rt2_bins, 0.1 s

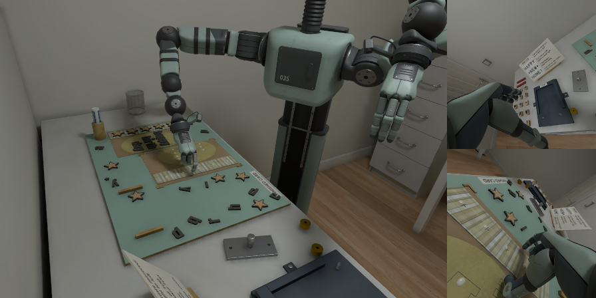R 448 -211 27, 0 0 -100, 55 83 0, 39, tips 13 4 96, 13 73 96, 5 38 53, -8 36 47. L 504 295 347, 0 0 -100, -100 0 0, 81, tips 13 10 103, 18 -89 104, 3 -89 105, -11 -90 102. Base. Camera 1115 298 584, -75 -43 -50, -52 85 5

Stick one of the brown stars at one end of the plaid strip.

0 136 114 128 128 128 114 135 128 128 128 128 128 128 128 128 128 128 127 129 128 128 128 128 128 128 0 128 128 128 128 128 128 128 128 128 128 128 128 128 128 128
